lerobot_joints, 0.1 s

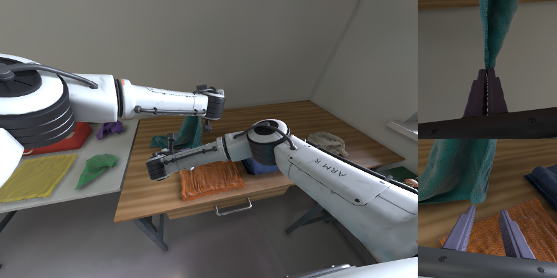R joints 79 -4 -110 72 35 -94 120, 599 -39 889, 69 -43 -58, -53 -85 0, 43. L joints 106 -11 -118 66 39 -64 -71, 711 -89 1114, 95 1 -31, -3 100 -8, 3. Torso joints 392. Base. Head -12 42. Camera 152 -17 1367, 73 -15 -67, -21 -98 0
{"right_j1.pos": 79.0, "right_j2.pos": -4.5, "right_j3.pos": -110.0, "right_j4.pos": 72.3, "right_j5.pos": 35.3, "right_j6.pos": -93.9, "right_j7.pos": 119.6, "right_grip.pos": 34, "left_j1.pos": 105.7, "left_j2.pos": -10.6, "left_j3.pos": -117.9, "left_j4.pos": 66.5, "left_j5.pos": 38.7, "left_j6.pos": -64.5, "left_j7.pos": -70.8, "left_grip.pos": 2, "t1.pos": 391.5, "forward.pos": 0.0, "left.pos": 0.0, "turn_left.pos": 0.0, "pan.pos": -11.9, "tilt.pos": 41.9}

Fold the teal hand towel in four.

{"right_j1.pos": 77.5, "right_j2.pos": -8.7, "right_j3.pos": -108.7, "right_j4.pos": 64.7, "right_j5.pos": 36.3, "right_j6.pos": -95.7, "right_j7.pos": 119.6, "right_grip.pos": 34, "left_j1.pos": 105.5, "left_j2.pos": -11.5, "left_j3.pos": -117.6, "left_j4.pos": 65.6, "left_j5.pos": 38.8, "left_j6.pos": -64.6, "left_j7.pos": -71.1, "left_grip.pos": 4, "t1.pos": 391.6, "forward.pos": 0.0, "left.pos": 0.0, "turn_left.pos": 0.0, "pan.pos": -11.8, "tilt.pos": 41.9}
